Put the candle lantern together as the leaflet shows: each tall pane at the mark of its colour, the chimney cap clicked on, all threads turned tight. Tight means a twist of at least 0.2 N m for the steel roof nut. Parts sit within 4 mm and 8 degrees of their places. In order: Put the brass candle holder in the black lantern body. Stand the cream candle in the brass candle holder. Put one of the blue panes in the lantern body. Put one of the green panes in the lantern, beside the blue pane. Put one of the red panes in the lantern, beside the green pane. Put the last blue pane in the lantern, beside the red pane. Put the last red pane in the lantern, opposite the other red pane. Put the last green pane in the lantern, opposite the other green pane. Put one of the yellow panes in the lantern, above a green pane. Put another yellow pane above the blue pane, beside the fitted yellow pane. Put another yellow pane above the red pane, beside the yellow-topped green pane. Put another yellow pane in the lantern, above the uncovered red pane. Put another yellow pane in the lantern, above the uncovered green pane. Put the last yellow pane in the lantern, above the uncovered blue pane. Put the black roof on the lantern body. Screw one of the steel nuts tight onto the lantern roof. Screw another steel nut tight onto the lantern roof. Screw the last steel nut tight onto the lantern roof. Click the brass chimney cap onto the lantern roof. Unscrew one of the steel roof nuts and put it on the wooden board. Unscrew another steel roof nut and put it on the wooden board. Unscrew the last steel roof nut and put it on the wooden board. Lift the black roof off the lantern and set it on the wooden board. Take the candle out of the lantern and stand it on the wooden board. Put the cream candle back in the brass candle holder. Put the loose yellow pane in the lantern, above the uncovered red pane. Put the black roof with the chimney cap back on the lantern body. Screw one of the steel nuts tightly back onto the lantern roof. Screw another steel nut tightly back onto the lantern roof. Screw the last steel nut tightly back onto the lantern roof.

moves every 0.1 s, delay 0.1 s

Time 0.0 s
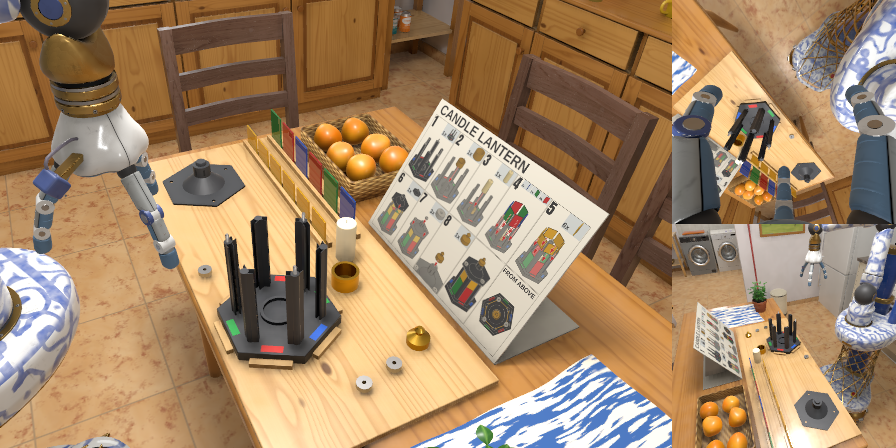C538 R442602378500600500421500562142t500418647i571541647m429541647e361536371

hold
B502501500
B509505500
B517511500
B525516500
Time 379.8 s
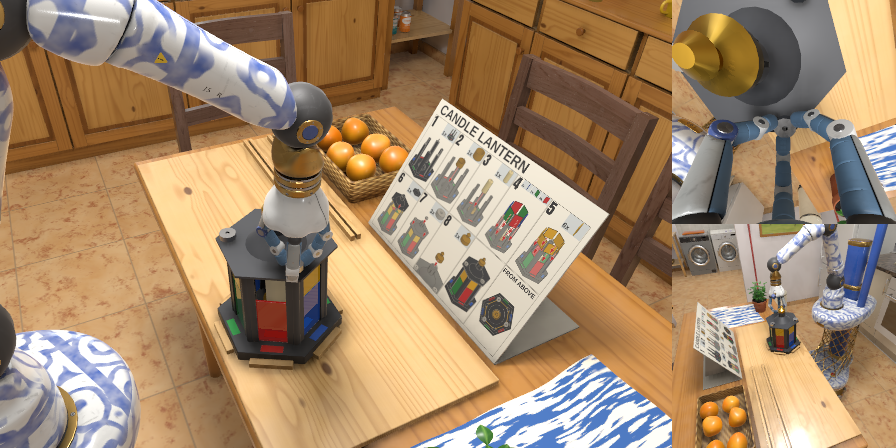C538 R488640407495599511592509461018t500483644i517507646m486507644e428539368

R502499502503446494500
R501500502504446495500i470486479m525492486
R501500502504446495500m525493486
R501499502503446494500i471486480
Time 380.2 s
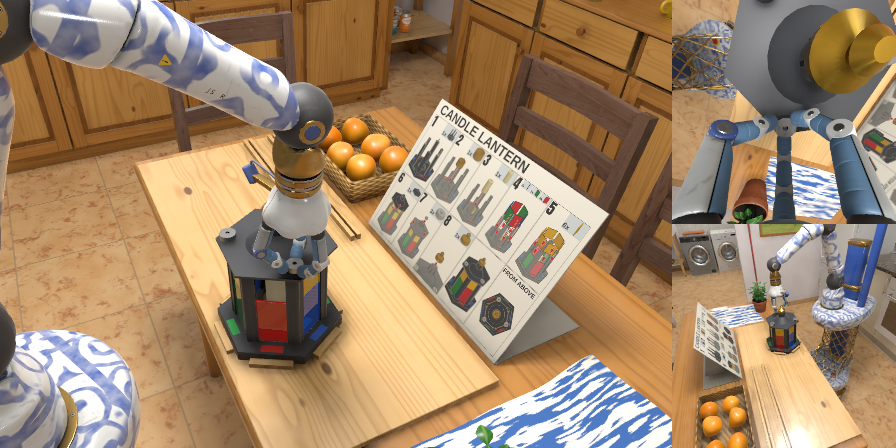C538 R488640407495599511591500542018t500484644i518507646m487508644e429539366

R500499502503446494500i471486479
R500500502504446495500i470486479
R500500502504446495500
R499499502503446494500
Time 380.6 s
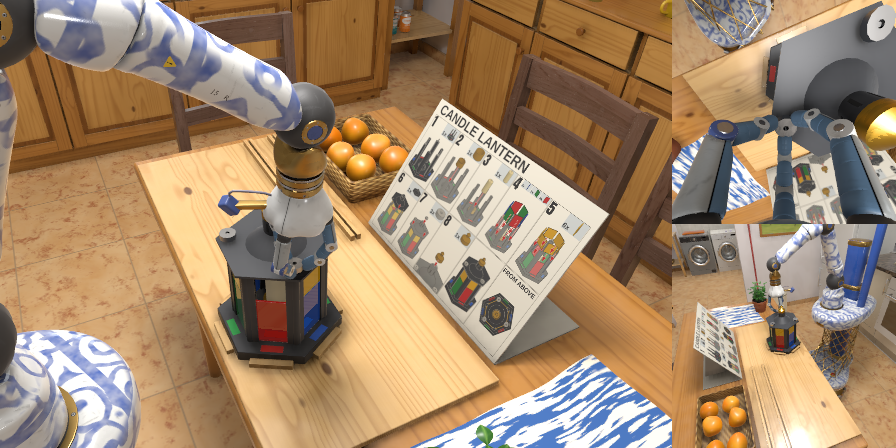C538 R488640407495599511531491595018t500484644i518507646m487509644e430539364

R499499503500446494500t500516492
R498500503497445493500
R498500503495445494500i470487479m524491486
R498500502494450495500
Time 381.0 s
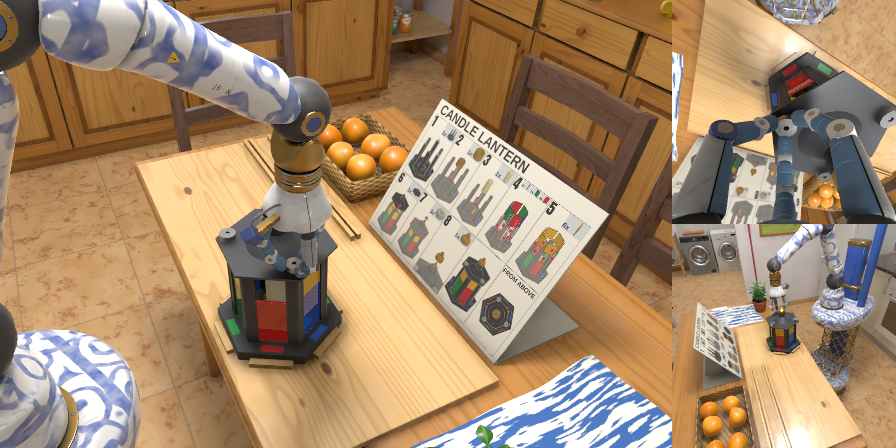C538 R488640407498600506449494586018t500484644i518507646m487509644e431539363

R498500501496469497500
R498500501499489499500t501515492i470488479m523491486
Rt501514493i470488480m523492487
hold
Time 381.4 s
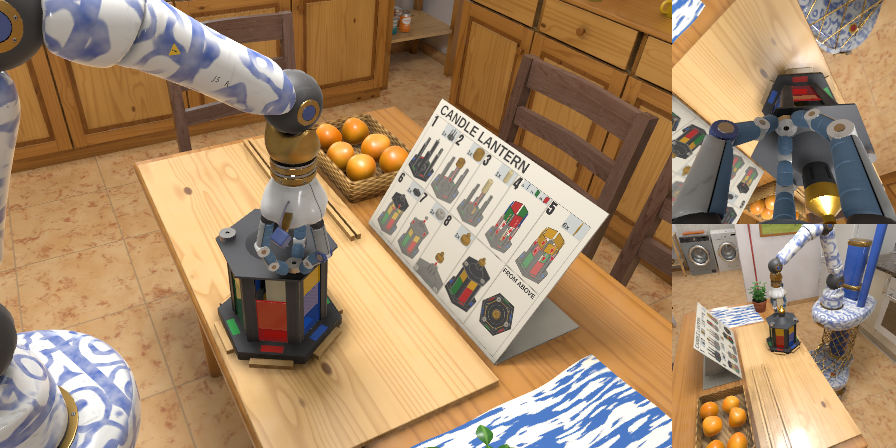C538 R488640408501600501420501561018t500485644i518508646m487509645e431539363

Rt501513493m522492487
R498498500t501513493i471488480
R498495500t501513493i471489480m522492488
R499494500t501513493
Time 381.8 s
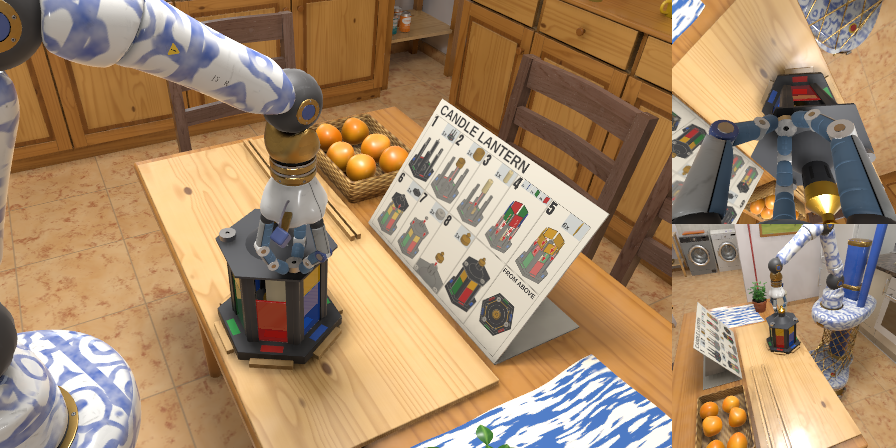C538 R488639407501600501420500561018t500484644i518508646m487509645e431539363

R499494500
R499496500t501510496i474490484m519494490
R500498500t501506497i477491486m516496492
Rt501507497i475490485m517496492
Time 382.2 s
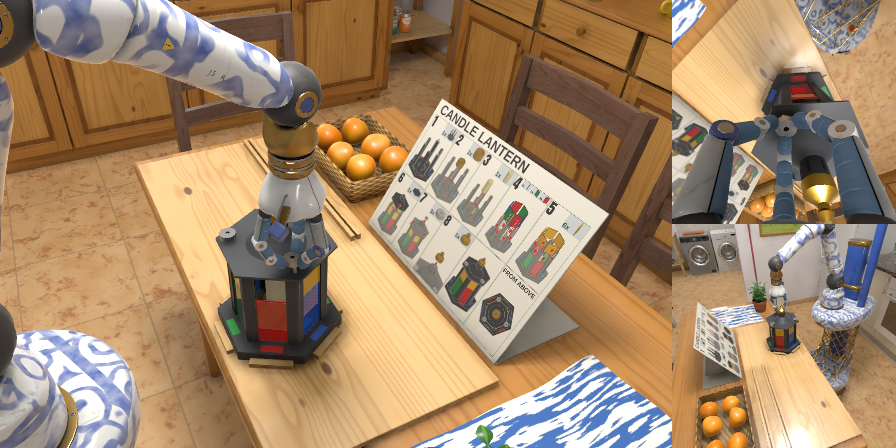C538 R488637407501600501421500561018t500485644i517509646m486509645e430539363

Rt501507497
Rt501507497m517497492
R500495500
R500488500500501500500t501506497m516497493
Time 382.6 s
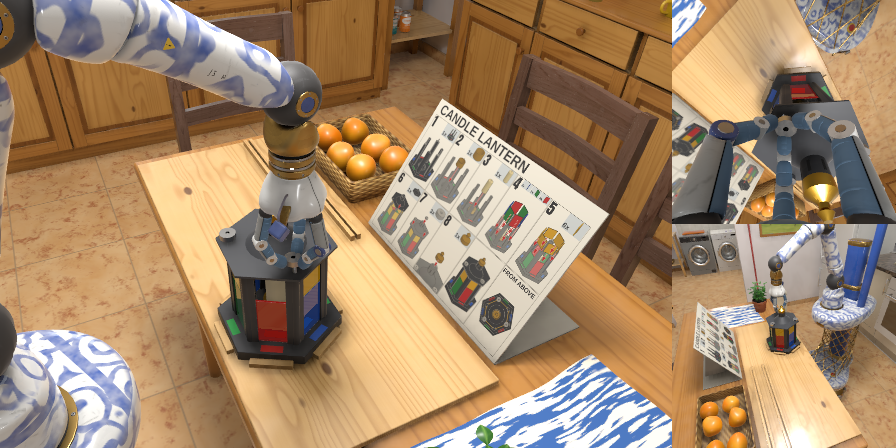C538 R488637407501600500421500561019t500484644i516509646m485509645e430539363

R501479497500507500500
R501471493500515500500
R502478484500521500500t501505498
R503498474500525500500t501507497i474489484m519496491
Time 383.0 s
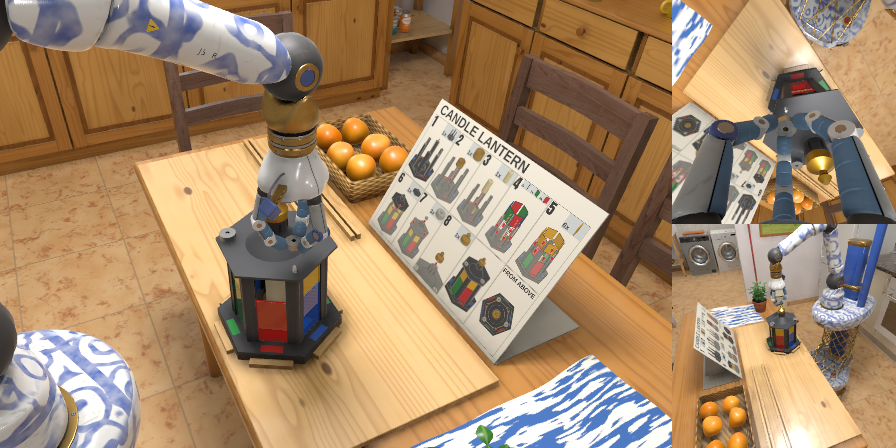C538 R488627405501600501431500573019t500484644i516510646m485509646e427537361

R504514470501527500500t501509495i472487481m521495489
R504520471501527500500t501511494i470486479m523494487
R503523473500527500500t501511494i472487481
R503526475500527499500t501511495m524494487
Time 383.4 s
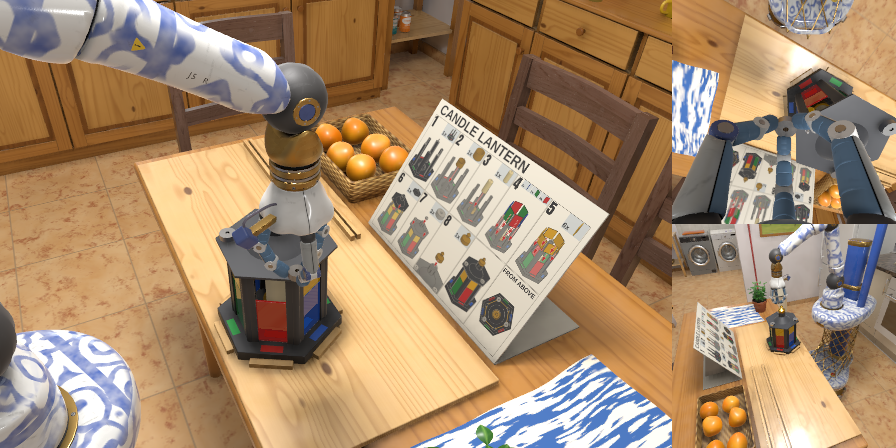C538 R490633393501600502466499594018t500484644i516510645m485509646e425536357

R503528478501527499500t501512494i471486480m525493486
R502530480501527500500t501512494i470486478
R501534484501527500500t501512494i471487480
R500539490501526499500t501511494
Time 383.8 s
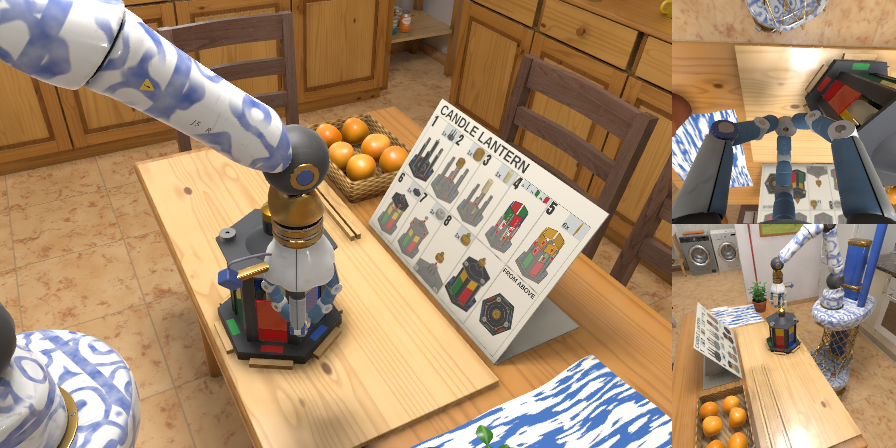C538 R492647383502600503508497600018t500484644i516510645m485508645e428537357

R500545494500519499500
R500550498500509500500
R499551499500503500500t501511495
R499547500t501512494i471486479m526493485e531520516
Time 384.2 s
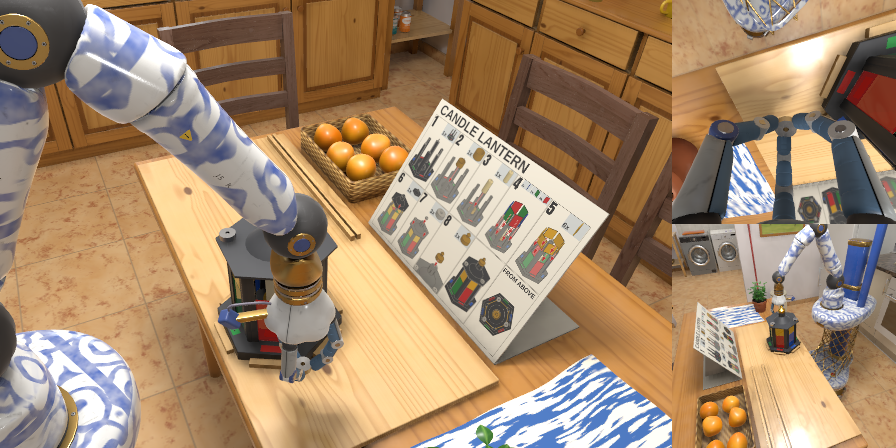C538 R492668381503600503531497595018t500485644i516510645m485508645e439542363

R499537500
R499524500t501512494
R499513500t501511494
Rt501511494m526494485
